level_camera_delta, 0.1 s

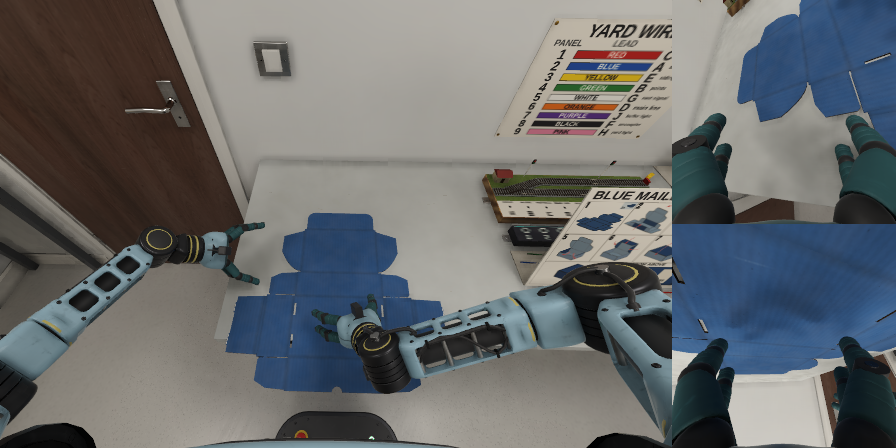R 23 652 234, -24 76 60, -95 -6 -30, 112, tips 18 -66 131, 19 66 131, -19 66 131, -19 -66 131. L -204 636 384, 71 63 33, -6 51 -86, 112, tips 18 71 128, 19 -68 129, -19 -68 129, -19 67 130. Base. Head 1 53. Camera 1504, 0 80 60, 100 0 0

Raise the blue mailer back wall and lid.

R483501487506495500500t500500500i500500500m500500500r500500500 L494504516493485485500t500498502i500498500m500498500r500503500 B500500500
